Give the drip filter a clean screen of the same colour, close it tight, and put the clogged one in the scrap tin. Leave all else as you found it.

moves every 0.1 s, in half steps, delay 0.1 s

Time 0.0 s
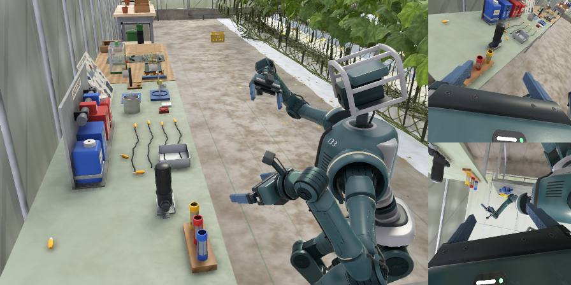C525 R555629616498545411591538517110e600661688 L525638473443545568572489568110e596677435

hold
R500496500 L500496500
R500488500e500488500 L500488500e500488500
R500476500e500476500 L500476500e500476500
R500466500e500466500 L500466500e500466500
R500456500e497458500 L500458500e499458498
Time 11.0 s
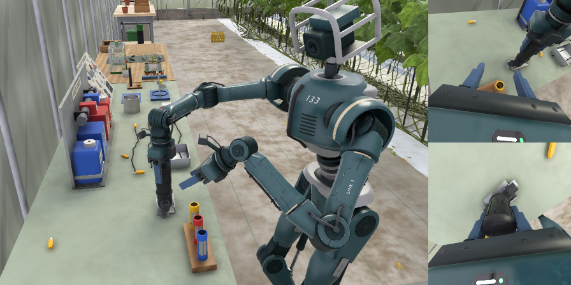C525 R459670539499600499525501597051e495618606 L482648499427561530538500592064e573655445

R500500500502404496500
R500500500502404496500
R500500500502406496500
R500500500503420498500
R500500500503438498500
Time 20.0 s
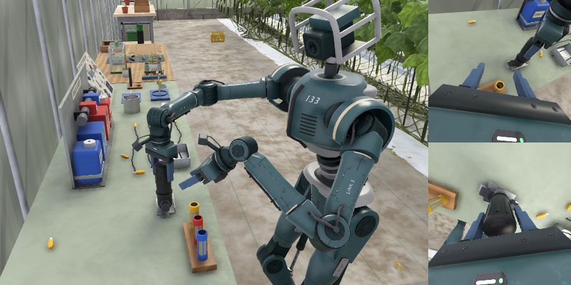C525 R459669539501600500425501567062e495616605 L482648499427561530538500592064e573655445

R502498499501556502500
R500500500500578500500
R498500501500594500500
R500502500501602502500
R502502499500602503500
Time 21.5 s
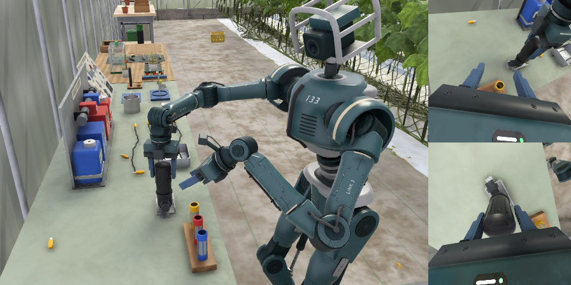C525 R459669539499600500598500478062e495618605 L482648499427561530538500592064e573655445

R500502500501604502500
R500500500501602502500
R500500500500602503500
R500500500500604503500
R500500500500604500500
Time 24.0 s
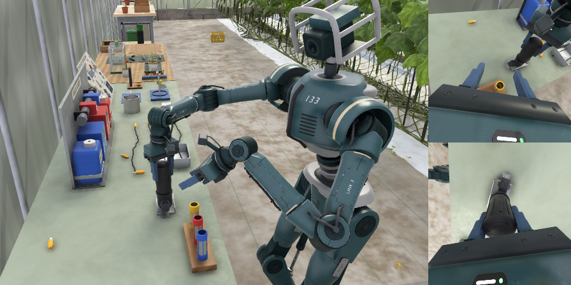C525 R459669539498600500431499427051e495621605 L482648499427561530538500592064e573655445

R503498500502394496500
R503498500502394496500
R503498500502396496500
R503498500502396496500
R503498500502396496500
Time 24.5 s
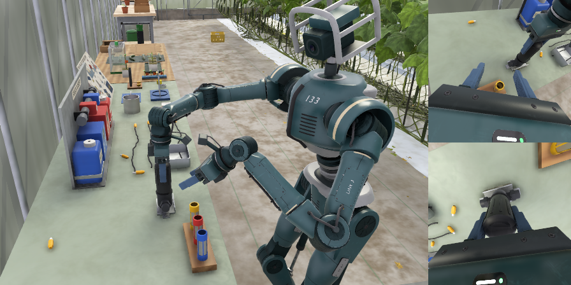C525 R459669539498600499523499403051e495619606 L482648499427561530538500592064e573655445

R503496500503396498500
R503496500503396498500
R503496500503396498500
R502496499503396498500
R502496499502394499500
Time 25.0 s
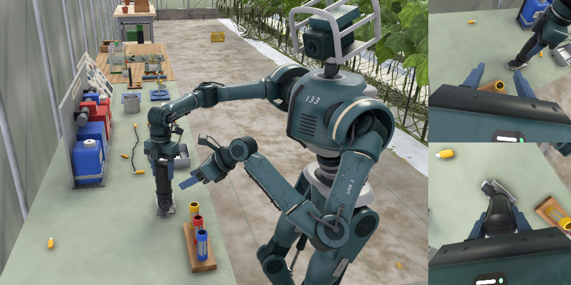C525 R459669539499600499594500466051e495618606 L482648499427561530538500592064e573655445

R502496499502396499500
R502496499502396499500
R502496499502396499500
R503494500502396499500
R503494500502396499500
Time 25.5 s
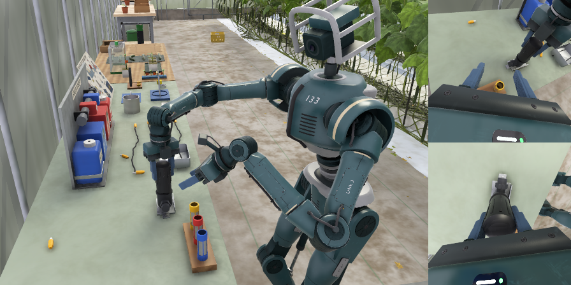C525 R459668539500600499580501559051e495617606 L482648499427561530538500592064e573655445

R503494500502396499500
R503494500502396499500
R503494500503394498500
R503494500503394498500
R503494500503396498500
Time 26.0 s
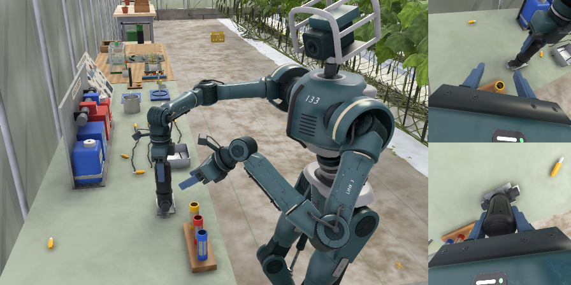C525 R459668539500600499494501600051e495616606 L482648499427561530538500592064e573655445

R503494500503400498500
R503494500503414498500
R503494500502432499500
R503494500502462499500
R501494502502488499500
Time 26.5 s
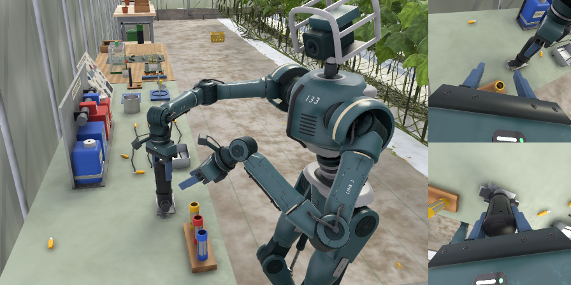C525 R459668539500600499426501567051e495615606 L482648499427561530538500592064e573655445

hold
hold
R500500500500500500500
hold
hold
hold
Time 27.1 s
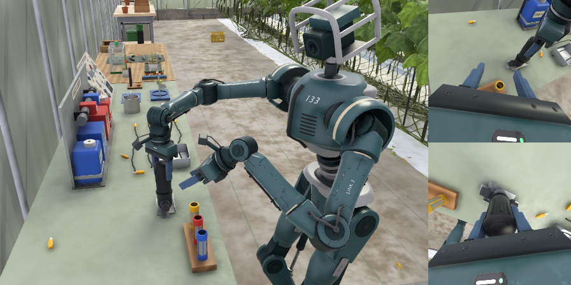C525 R459668539500600499424501565051e495615605 L482648499427561530538500592064e573655445

R501496502500506500511
R501494502502514499500
R500494500503532500500
R502498499501554502500
R500500500500578500500
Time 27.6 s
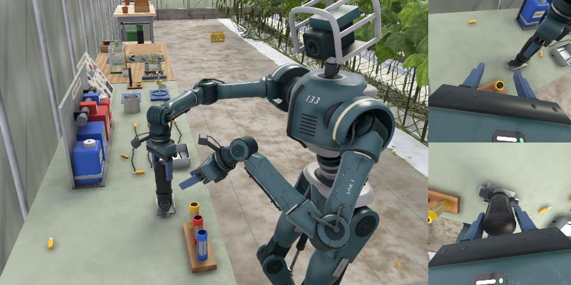C525 R459667539500600501437500578062e495614605 L482648499427561530538500592064e573655445

R500502500500594500500
R500502500501602502500
R500500500500604503500
R500500500500604503500
R500500500500602500500
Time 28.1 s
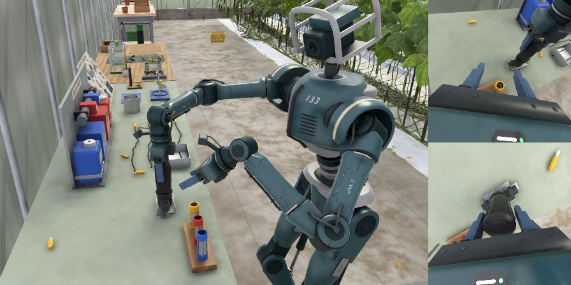C525 R459667539500600500523500597062e495615605 L482648499427561530538500592064e573655445

R500500500500602500500
R500500500501602502500
R500500500501604502500
R500500500498604501500
R500502500498604501500
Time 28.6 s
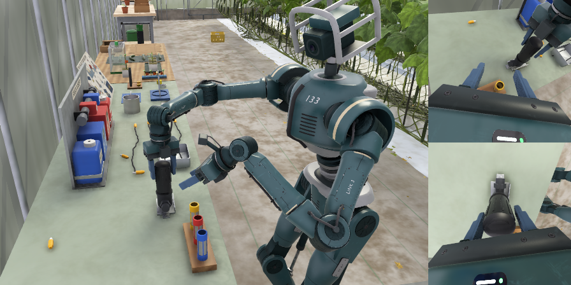C525 R459667539500600500593500536062e495616605 L482648499427561530538500592064e573655445

R500502500501602502500
R500500500501604502500
R500500500501604502500
R500500500500602500500
R500500500500602500500
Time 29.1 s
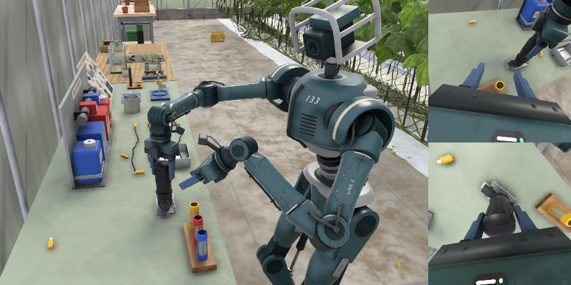C525 R459668539500600500582500443062e495617605 L482648499427561530538500592064e573655445

R500500500501604502500
R500500500501604502500
R500500500501602502500
R500500500501602502500
R500500500500604503500
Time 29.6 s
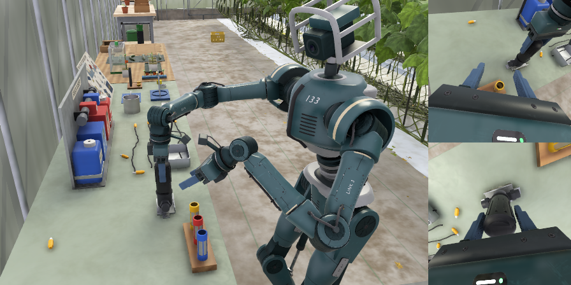C525 R459668539500600500499500400062e495618605 L482648499427561530538500592064e573655445

R500500500500604503500
R500500500500604500500
R500500500500604500500
R500500500501602502500
R500502500501600502500
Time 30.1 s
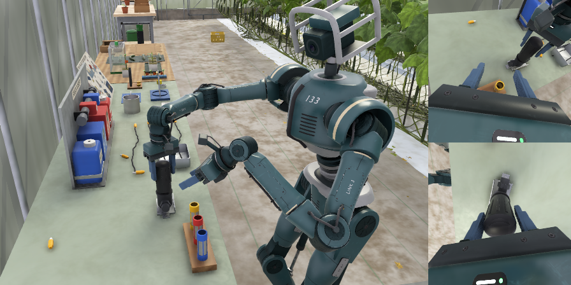C525 R459668539500600500416500446062e495620605 L482648499427561530538500592064e573655445

R500502500500586500500
R500500500500566500480
R500500500500542500500
R500500500500520500500
R503500500500502500500
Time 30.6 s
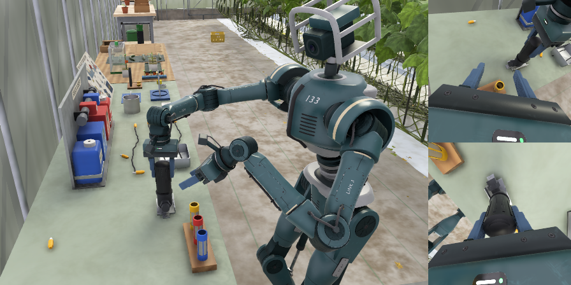C525 R459668539500600500400500505052e495621604 L482648499427561530538500592064e573655445

R503500500500488500500
R503500500500468500500
R501500502500444500500
R501500502500420500500
R501500502499404498500
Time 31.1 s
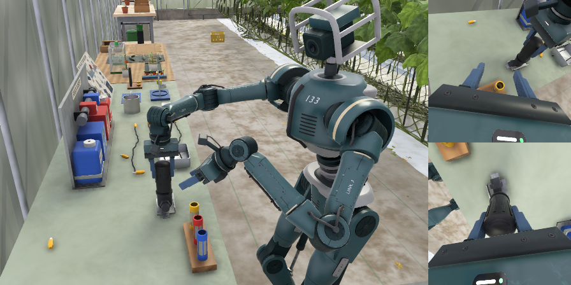C525 R459668539500600500403500476051e495620604 L482648499427561530538500592064e573655445

R503498500500396497500
R503498500500392497500
R503498500500392497500
R503498500500394497500
R503498500500394497500
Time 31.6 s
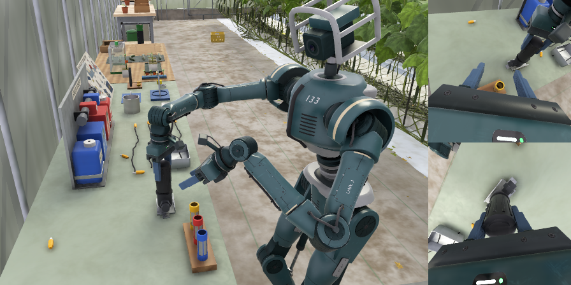C525 R459668539498600500465499406051e495619605 L482648499427561530538500592064e573655445

R503498500502394496500
R503498500502394496500
R503498500502396496500
R503498500503396498500
R502496499503396498500
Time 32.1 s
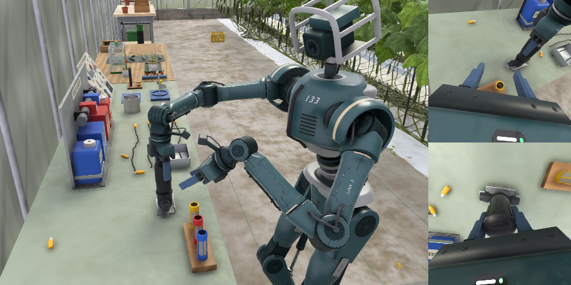C525 R459668539499600499559500419051e495617606 L482648499427561530538500592064e573655445

R502496499503394498500
R502496499502396499500
R502496499502396499500
R502496499502396499500
R502496499502396499500
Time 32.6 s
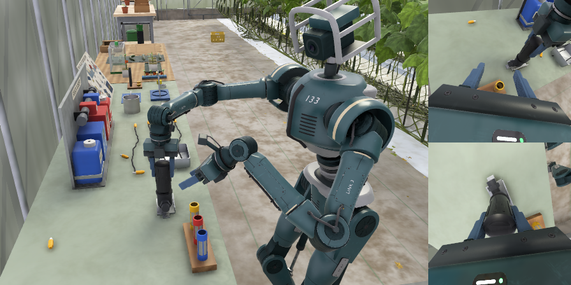C525 R459667539499600499600501505051e495616606 L482648499427561530538500592064e573655445

R503496500502396499500
R503496500502396499500
R503494500503396498500
R503494500503396498500
R503494500503394498500
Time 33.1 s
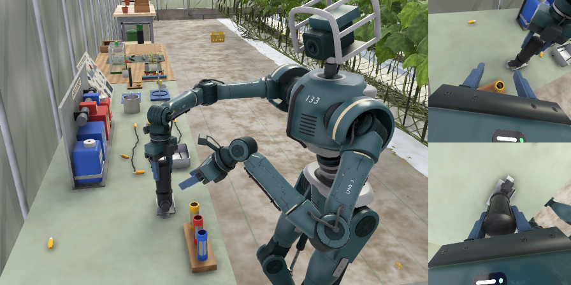C525 R459667539500600499551501586051e495615606 L482648499427561530538500592064e573655445

R503494500503396498500
R503494500503396498500
R503494500503394498500
R503494500503398498500
R503494500503414498500
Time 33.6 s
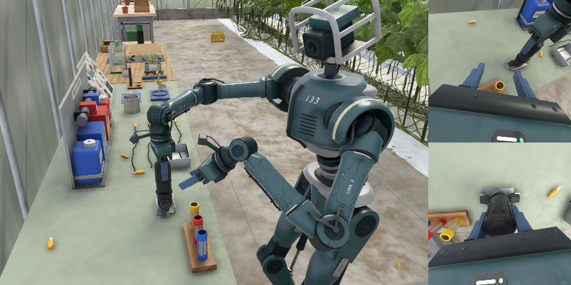C525 R459667539500600499456501590051e495614606 L482648499427561530538500592064e573655445

R503492500503434498500
R501490502502462499500
R500492500
R500494500500498500500
hold
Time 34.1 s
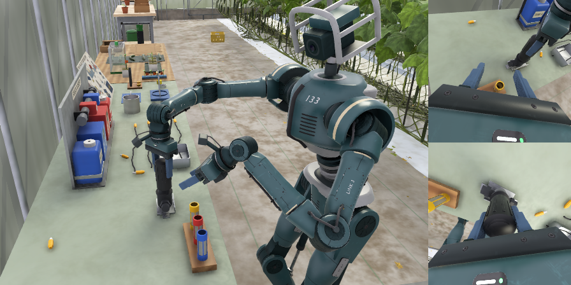C525 R459666539501600500424500565051e495613605 L482648499427561530538500592064e573655445

hold
hold
R498488501
R500472500
R500448500
R500426500
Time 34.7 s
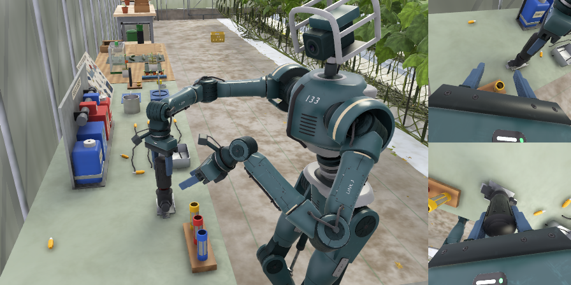C525 R459663539501600500424500565051e494612605 L482648499427561530538500592064e573655445

R499408498
R500400500
R496414511499502506500
R489438524497502512500
R479468545495502519500 L497502510
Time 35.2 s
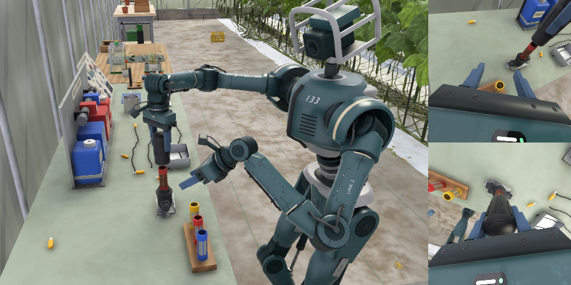C525 R459639540499600500424499565051e495600604 L482648499427561530538500592064e573655445

R473490560494504528500 L492504519
R468502572493504533500 L484508538499496498500
R464504577492504535500 L477510554500494497500
R466506579492504535500 L472512571500494497500
R466504579492504535500 L468516582498492497500
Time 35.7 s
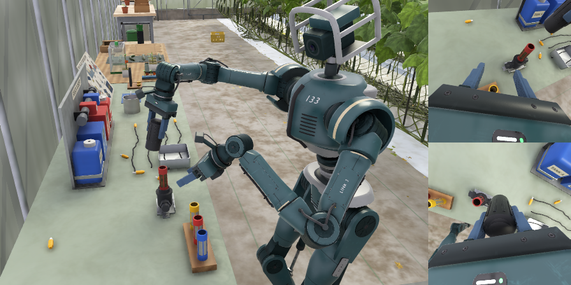C525 R451636556472596494429483568051e497600626 L479650507427562528536500593064e567656451

R466502579493504536500 L465518587498492497500
R467502577493504536500 L465516587500492497500
R472502568492504532500 L472516577500492497500
R478500559494504528500 L476514566499494498500
R484498541497504518500 L482508548499496498500
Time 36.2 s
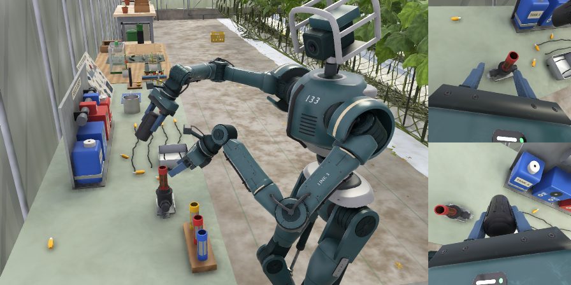C525 R442636577442581489440467573051e507605649 L469654530427565522529500596064e553657469

R489500524499502511500 L488504530e482488519
R493500511499500506500 L494504512500498500500e489486499
R500500503 Le494488492
hold
L500500500
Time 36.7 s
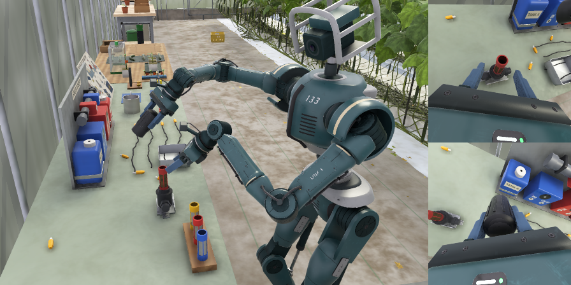C525 R439636583434574488445463574051e511607655 L466656537427565520526500596064e548654474

hold
hold
L493506503500500500484
L486512508
L473524514
L461534518
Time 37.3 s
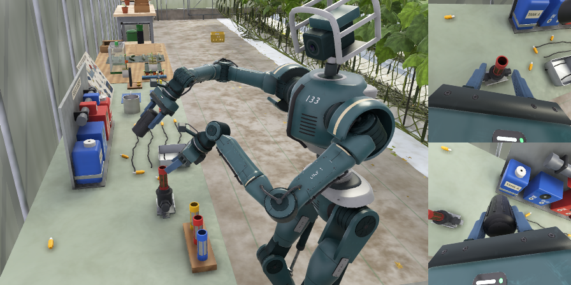C525 R440636583434574488445463574051e511607655 L465657538427565520527500596052e548654475

L457538519e484484512
L458536515e482478507
L468526508
L481518505
L491508502
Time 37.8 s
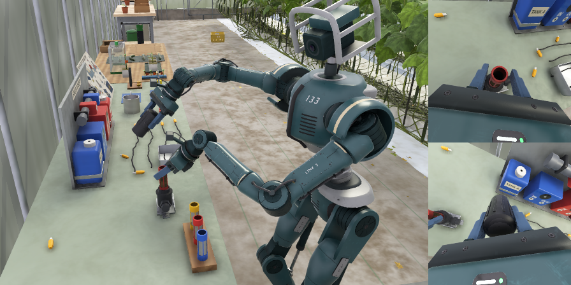C525 R439636583434574488445463574051e511607655 L454666542427566520526500596048e544651479

hold
hold
L500500500500500500478
L500500500
hold
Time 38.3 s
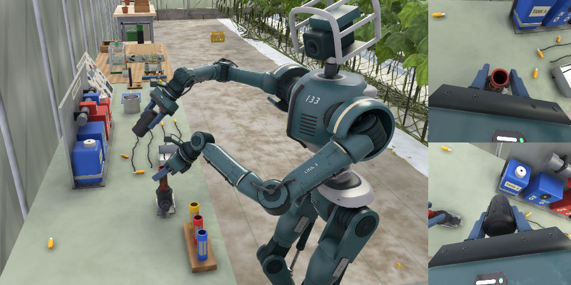C525 R439636583434574488445463574051e511607655 L453667542427565520526500596040e544652480

hold
hold
hold
L501500502500500500495
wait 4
L500488500
L501476502
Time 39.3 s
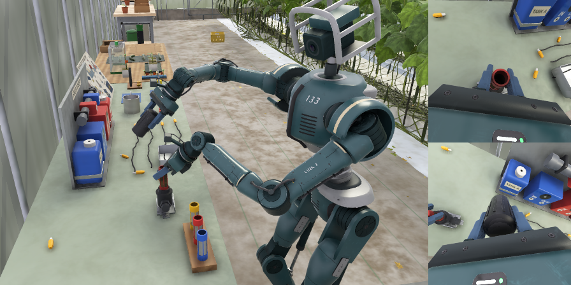C525 R439636583434574488445463574051e511607655 L453667542427565520526500596030e544652480

L505460503500502500500
L512454508
L527470517500506500500
L547492529500510500500
L566514542500512500500
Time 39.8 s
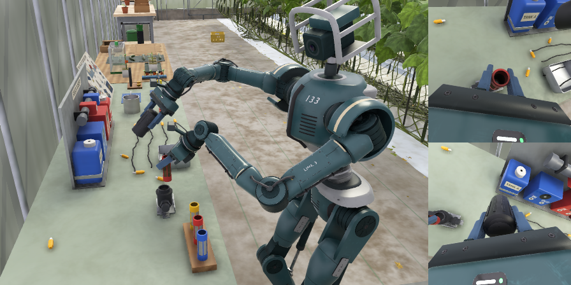C525 R439636583434574488445463574051e511607655 L457659545428565523530500595030e542649479

L574528548500514500500
L566544544500512500500
L553560534502510499500
L532572521502506499500
L512576508500504500500
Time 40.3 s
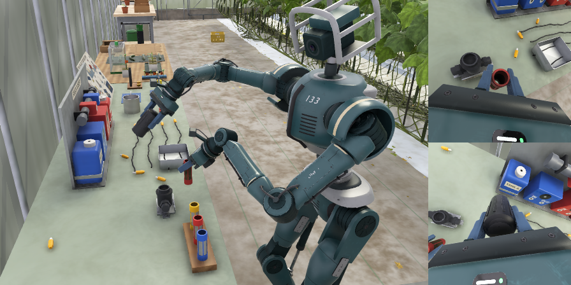C525 R440636583434574488445463574051e511607655 L474670556431565530540500592030e549657479

L501564502
L502546499
L502530499
L500522500
hold
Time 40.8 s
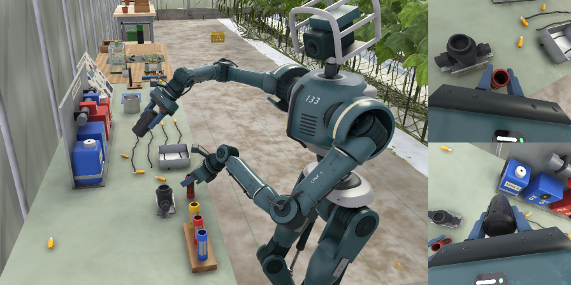C525 R440636583434574488445463574051e511607655 L475684557431565531541500591030e554663478

L500502500
hold
hold
L500500500500500500521
hold
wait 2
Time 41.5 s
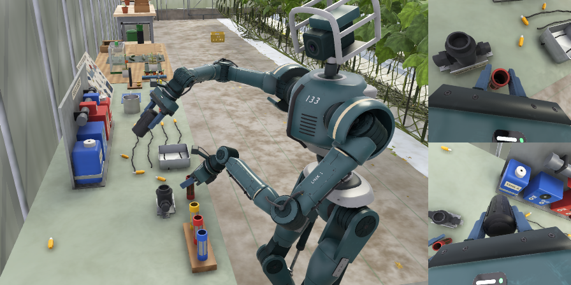C525 R439636583434574488445463574051e511607655 L475685557431565531541500591040e554664479

hold
hold
L500494500500500500504
L503484500
L506466498
L511448494
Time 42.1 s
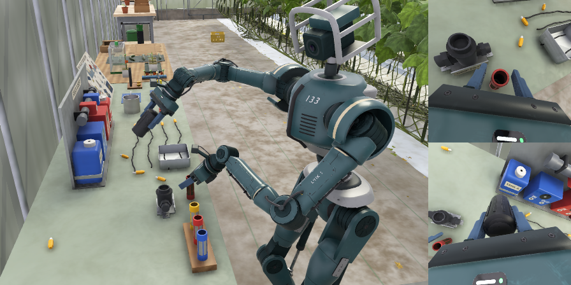C525 R439636583434574488445463574051e511607655 L475683557431565531541500591055e554663478

L514436486500498500500
L517434473
L520446451499496498500
L521466427499492498500
L526482410500490497500
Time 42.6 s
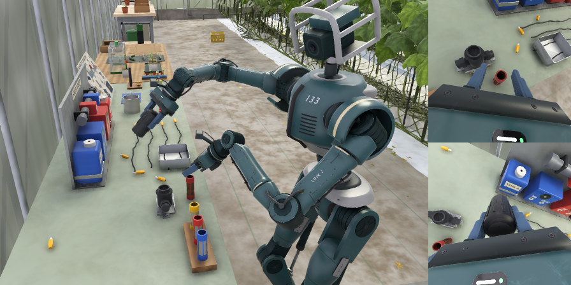C525 R439636583434574488445463574051e511607655 L480668550431566530539500592055e552659473

L527488402500490497500
L526490398499488498500
L524494399498488497500
L525498400499490496500
L527500399500490497500
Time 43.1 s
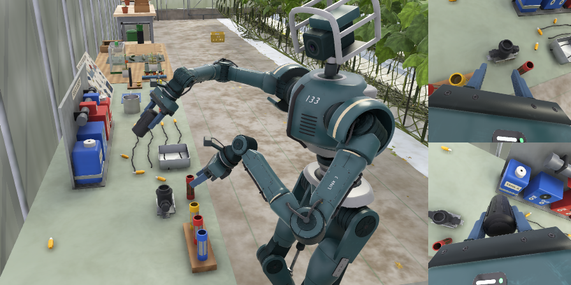C525 R439636583434574488445463574051e511607655 L487664524429567522530500595055e564657454

L527504399499488498500
L527508399499488498500
L523508404499490498500e572470443
L523508413499492498500
L519508431499492498500
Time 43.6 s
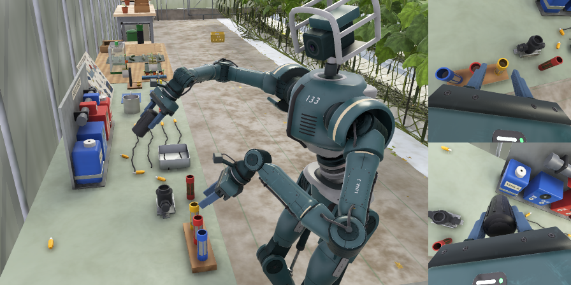C525 R439636583434574488445463574051e511607655 L494665496429569515520500598055e583652437

L513506452499494498500
L506504472
L501502489
L500502497
hold
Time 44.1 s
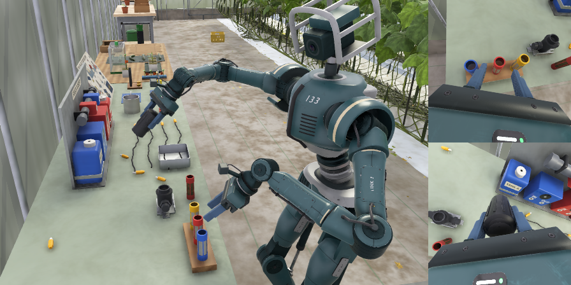C525 R439636583434574488445463574051e511607655 L497666485429569512516500599055e592647432

hold
L496508501500500500494
L487518503
L474532506500498500500
L464542506
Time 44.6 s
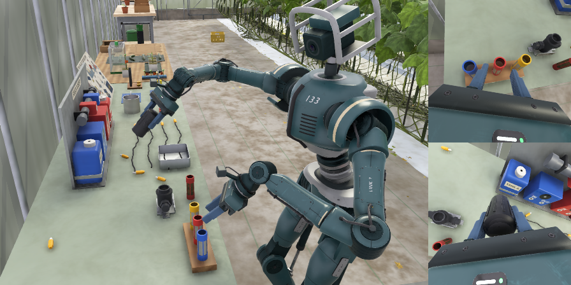C525 R440636583434574488445463574051e511607655 L495669485429569511516500599049e592648433

L459546507
L459540507
L469530507
L481518505
L491508502
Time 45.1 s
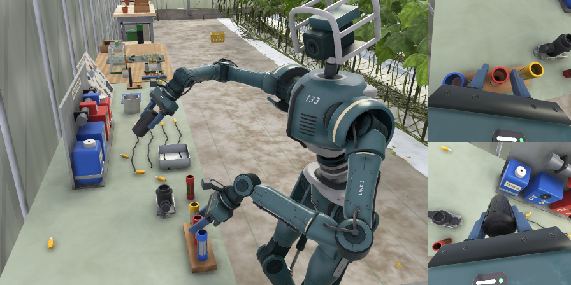C525 R439636583434574488445463574051e511607655 L485679487429569511515500599049e586655438

L497502500
hold
L502500499500500500478
hold
hold
hold
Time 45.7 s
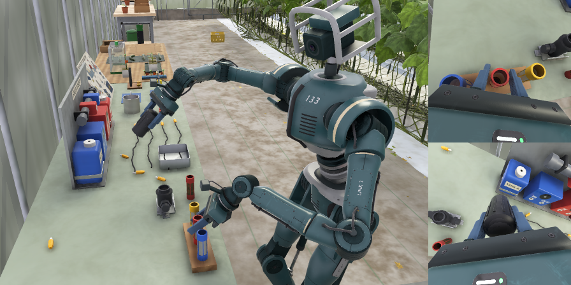C525 R439636583434574488445463574051e511607655 L485680487429569511515500599036e585655439

hold
hold
L500500500500500500496
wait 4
L500488500
L500474500
L499452498
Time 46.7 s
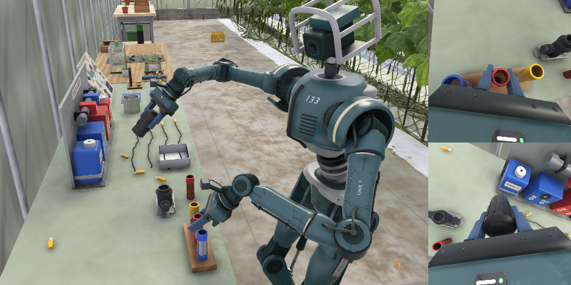C525 R439636583434574488445463574051e511607655 L485678487429569511515500599029e585655439

L499432498
L498412501
L495404507e461462493
L487416526
L475438546500502500500
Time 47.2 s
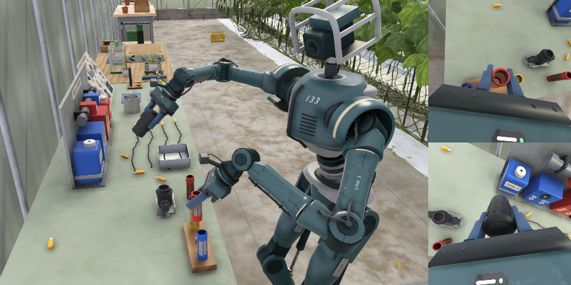C525 R440636583434574488445463574051e511607655 L484657488429569511515500599029e578648437

L460470568500504500500
L451494586500506500500
L447504594500506500500
L447508596501506502500
L448508598501506502500
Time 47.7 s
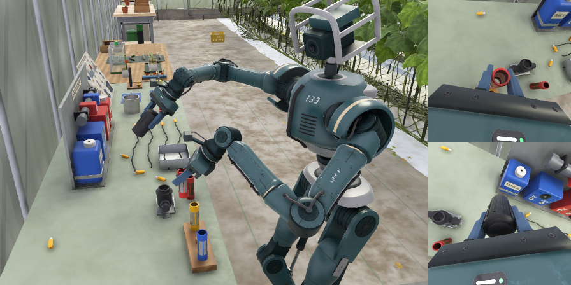C525 R439636583434574488445463574051e511607655 L472652509430570514520500598029e559646450

L448508598500506500500
L447510596500506500500
L447510594
L454516580501504502500
L466522563501504502500
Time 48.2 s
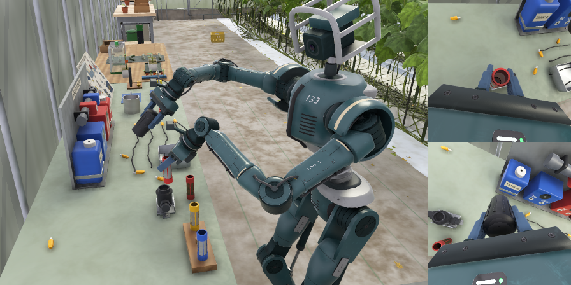C525 R439636583434574488445463574051e511607655 L457655535430570517524500597029e543644471

L479530537
L491534515
L498524504
L500510500500502500500
hold
